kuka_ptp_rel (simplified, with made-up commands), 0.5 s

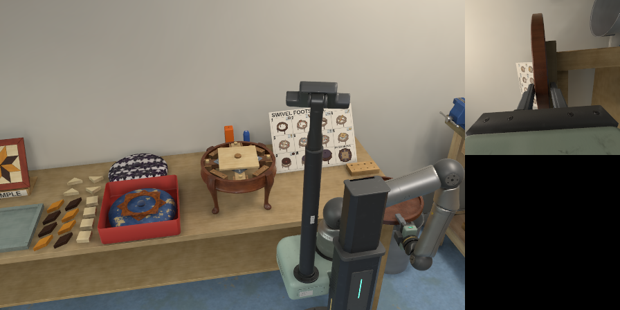R joints 101 58 -9 133 79 96 -103, 156 -312 12, 100 -9 0, 0 0 -100, 31. Torso joints 409. Base. Camera -1092 526 1224, 84 -11 -53, -16 -99 -5

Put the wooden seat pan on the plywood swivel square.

PTP_REL {A1 -1.09, A2 -0.12, A3 1.21, A4 0.40, A5 1.86, A6 -0.69, A7 -0.02}
